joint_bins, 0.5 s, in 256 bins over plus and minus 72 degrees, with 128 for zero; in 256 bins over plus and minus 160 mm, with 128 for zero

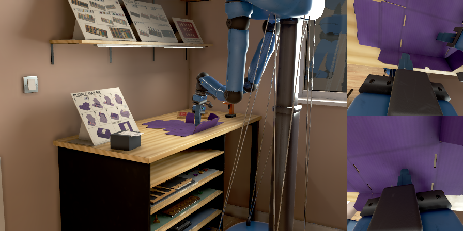R joints -12 13 74 10 -86 6, 502 -89 15, 0 17 -99, 9 -98 -17, 0. L joints -28 -3 111 -2 -96 32, 414 48 110, 20 -7 -98, 8 -99 8, 0. Torso joints 846. Base. Camera -870 2056 493, 58 -80 -16, -81 -59 1

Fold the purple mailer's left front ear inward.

128 128 128 128 128 127 2 122 105 130 124 140 134 0 128 128 128 128
